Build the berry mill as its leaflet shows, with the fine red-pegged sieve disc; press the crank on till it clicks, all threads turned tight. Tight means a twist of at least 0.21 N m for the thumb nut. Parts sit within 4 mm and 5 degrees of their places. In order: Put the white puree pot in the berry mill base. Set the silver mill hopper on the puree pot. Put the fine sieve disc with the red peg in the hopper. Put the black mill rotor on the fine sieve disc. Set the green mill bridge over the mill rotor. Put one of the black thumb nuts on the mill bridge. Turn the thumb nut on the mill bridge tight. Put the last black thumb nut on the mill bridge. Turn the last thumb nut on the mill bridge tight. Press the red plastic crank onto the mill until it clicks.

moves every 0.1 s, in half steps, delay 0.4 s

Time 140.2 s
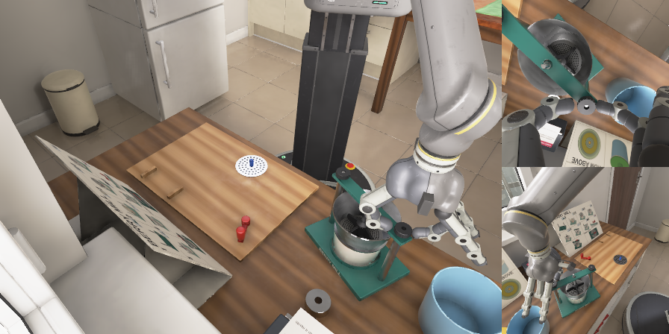C542 R566632354500600500600500499034t500470658i530624657m500527660r470625657e556508435

R500500500500402500500
R500500500500434500500
R500500500500476500500
R500500500
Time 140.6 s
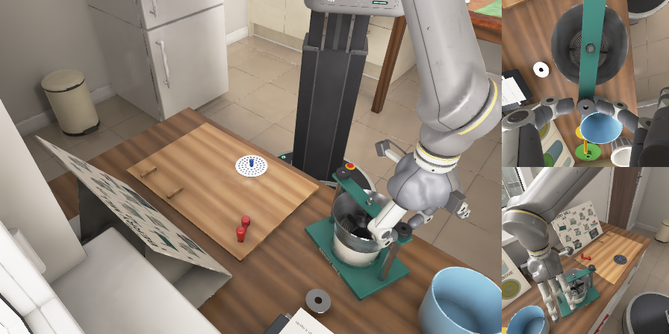C542 R566632354500600500570500571034t500470658i530625657m500527660r470625657e550509435

hold
Rt500503500m500498500
R500500500500504500500t500505500m500495500
R502500501500506500500t500505500
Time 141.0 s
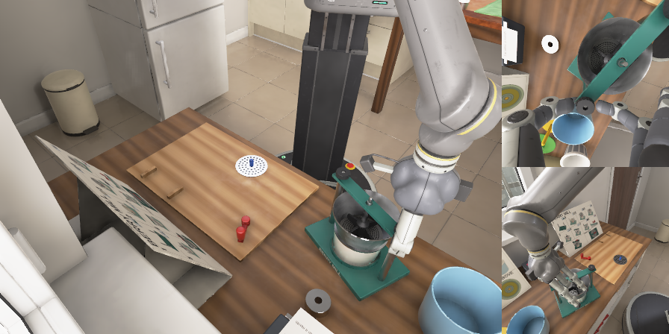C542 R566632354500600500546500589034t500470658i530625657m500527660r470625657e548510435

R502500501500506500500t500504500m500495500
R500500500500508500500t500499499m500499499
R500500500500518500500t500502498i500496503m500495497r500496503
R500500500500530500500t500504497i500493506m500491495r500493506
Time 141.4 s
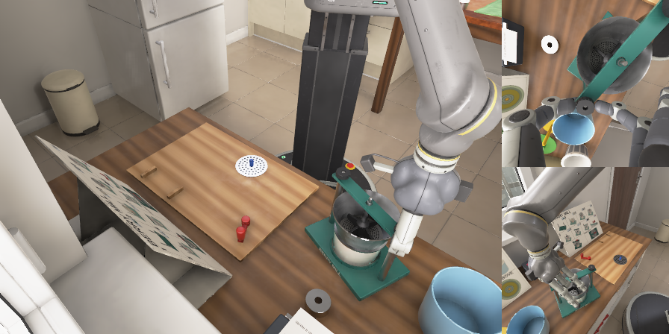C542 R567632354500600500548500588028t500473658i530625657m500524660r470625657e549510435

R500500500500556500500t500506497i500493506m500489495r500493506
R501498498500584500500t500507498i500492506m500489496r500492506
R501498498500600500500i500492506m500489496r500492506
R498498499500604500500i500492506r500492506
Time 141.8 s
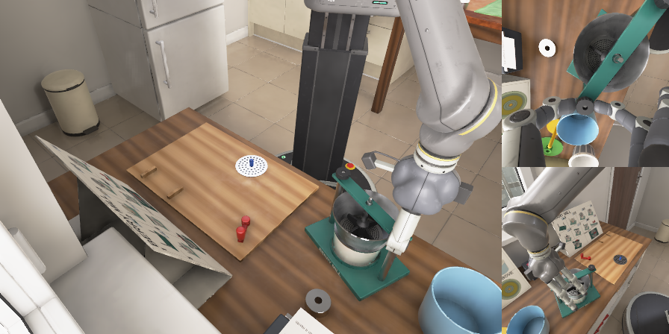C542 R567632354500600500564500577026t500474657i530621660m500523659r470620661e549510435

R500498500500604500500t500506497i500492505r500492505
R500498500500604500500i500492505r500492505
R498498499500606500500i500492505r500492505
R498498499500606500500i500492505r500492505
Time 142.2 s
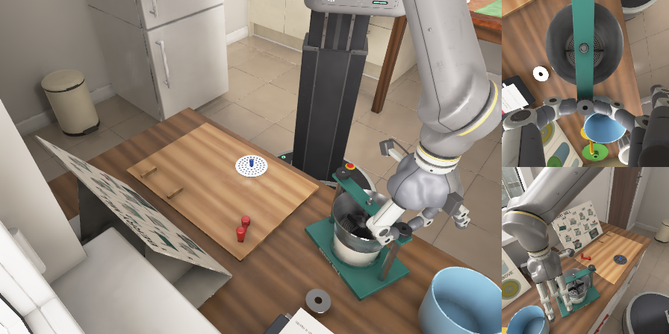C542 R567632354500600500598500520025t500475658i530613667m500523660r470612667e554508435

R498498499500606500500i500492504
R498498499500604500500
R498498499500604500500
R497498501500604500500i500496501
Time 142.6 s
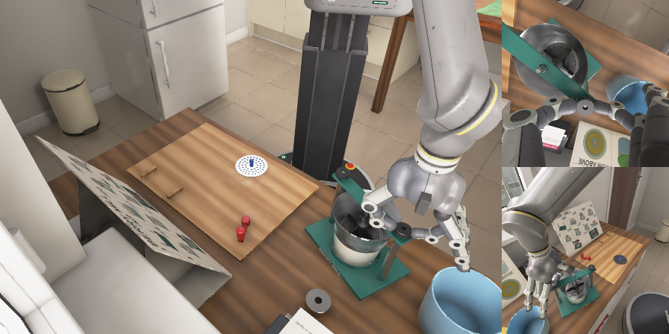C542 R567632354500600500575500434025t500475657i530602673m500523660r470602674e560507435

R497498501500604500500
R497498501500604500500
R499498502500606500500
R499498502500606500500
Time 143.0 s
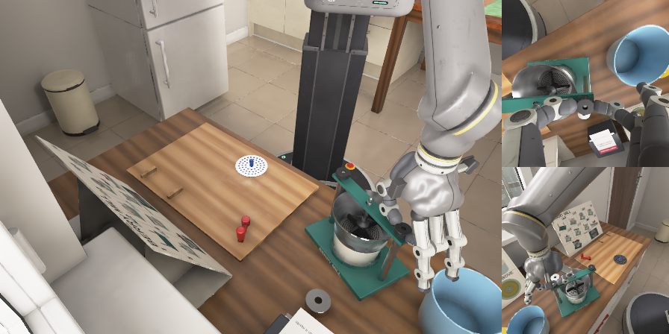C542 R567632353500600500514500401025t500475657i530597675m500523660r470599675e567507435

R497498501500604500500
R499498502500604500500
R499498502500606500500
R499498502500606500500
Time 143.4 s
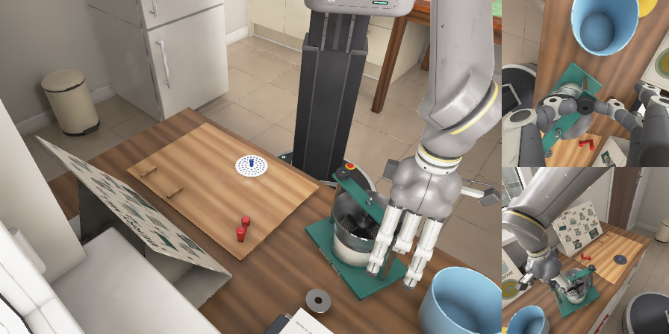C542 R567632353500600500437500422025t500474658i530594676m500522660r470599675e574508435

R499498502498604499500
R499498502498602499500
R499498502500572500500
R499498502500530500500
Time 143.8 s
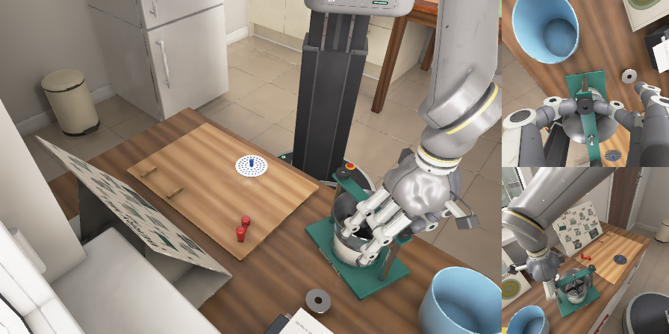C542 R567632353500600500400500503025t500474658i530594676m500522660r470599675e581510436

hold
hold
R500498500500496500500t500506498
R502498501500492500500t500503499m500495498
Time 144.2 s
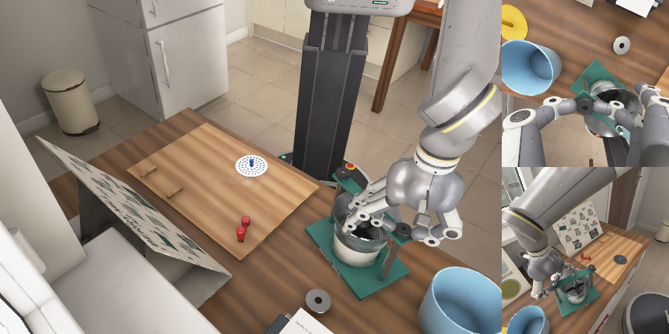C542 R567632353500600500411500545025t500474658i530594676m500522660r470599675e585512436

R501498503500484500500t500499500m500500501
R499498502500470500500t500498500m500502500
R500498500500438500500t500497500m500503500
R500500500500408500500t500497499m500503499
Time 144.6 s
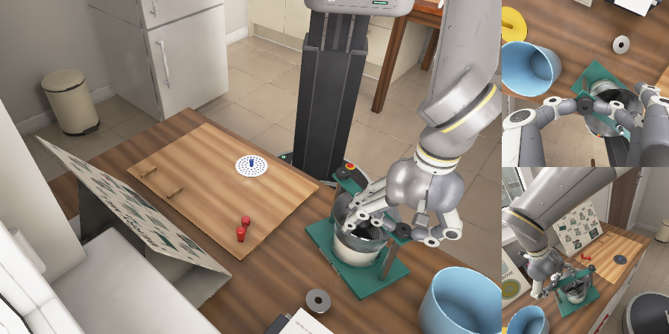C542 R567632353500600500410500543025t500474658i530594676m500522660r470599675e585512436

R500500500500396500500t500497500i500504498m500503500r500503498
R500500500500392500500t500499500i500509496m500502500r500507496
R500498500500392500500i500519490r500514491
R499500502500394500500i500517490r500515490
